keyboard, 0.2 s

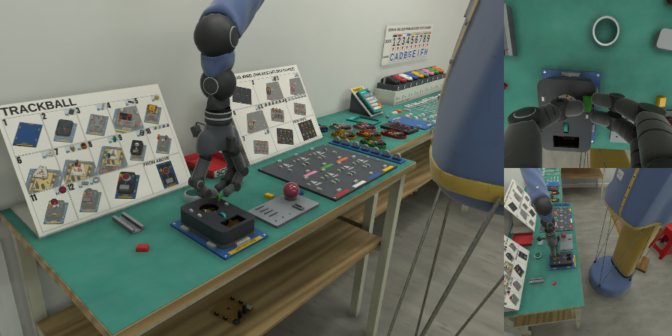R -69 428 869, -1 100 0, 70 1 71, 9, tips 0 -17 159, 15 14 159, -15 15 160. Camera 483, 1 38 92, 100 -3 0

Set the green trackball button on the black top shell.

> d1 f3 w1 i9 q1 j9 x9
